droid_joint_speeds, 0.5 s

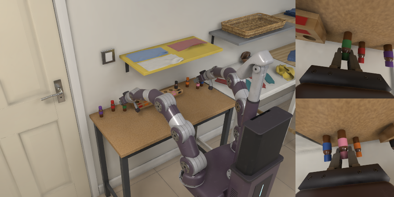R joints 23 17 33 64 45 25 -57, 651 -365 61, 77 0 -64, 0 100 0, 22. L joints 3 32 10 71 8 17 -10, 709 218 61, 76 0 -65, 0 100 1, 22. Torso joints 411. Base. Camera -606 872 1027, 71 -45 -54, -55 -84 -2

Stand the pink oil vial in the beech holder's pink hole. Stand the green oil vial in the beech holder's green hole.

[0.00, -0.02, -0.08, 0.03, -0.10, 0.05, 0.11, 0.80, 0.00, -0.05, -0.04, 0.00, -0.04, 0.09, 0.05, 0.80, 0.000, 0.000, 0.000, 0.000]
